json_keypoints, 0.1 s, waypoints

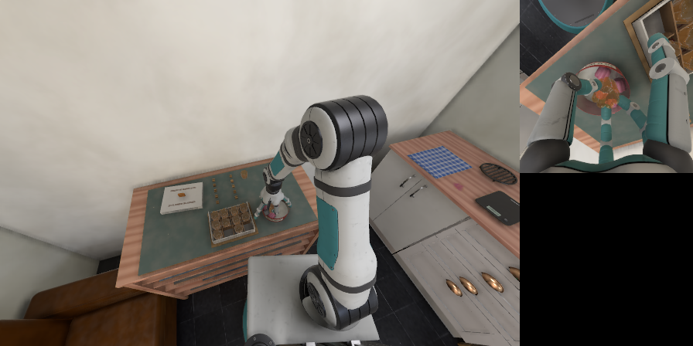R 439 115 132, 0 -1 -100, 95 31 0, 36, tips 0 -25 145, 90 -30 145, 15 21 146, -16 21 145, -89 -29 146. Base. Camera 19 185 899, 64 -2 -77, -3 -100 0
{"arm": {"points": [438.5, 115.9, 251.9, 412.6, 106.1, 131.9, 465.5, 123.4, 132.0], "thumb": [0.0, -25.2, 145.4], "index": [90.3, -29.8, 144.8], "middle": [14.9, 21.0, 145.7], "ring": [-15.8, 21.3, 145.3], "little": [-88.8, -29.3, 145.5]}, "base": [0.0, 0.0, 0.000]}

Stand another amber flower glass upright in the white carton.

{"arm": {"points": [427.2, 141.6, 251.7, 408.1, 135.3, 131.6, 447.1, 147.4, 131.7], "thumb": [0.0, -11.3, 138.1], "index": [89.9, -29.7, 145.0], "middle": [7.8, 9.7, 139.4], "ring": [-8.6, 11.2, 140.0], "little": [-88.7, -29.4, 145.6]}, "base": [-0.2, 0.4, 0.000]}
